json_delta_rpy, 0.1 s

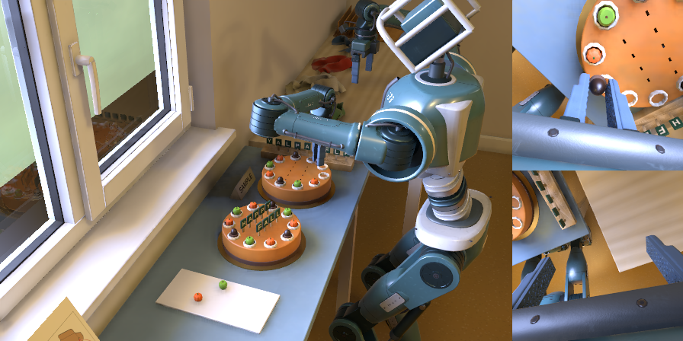R 338 -319 304, 0 0 -100, 0 -100 0, 110. L 341 -2 138, 0 0 -100, 77 -64 0, 21. Base. Camera -308 1497 1070, 43 -74 -51, -87 -50 -1

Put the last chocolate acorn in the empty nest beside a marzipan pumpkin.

{"left": {"position": {"x": -1.4, "y": -11.8, "z": -13.9}, "grip": 0.17}}
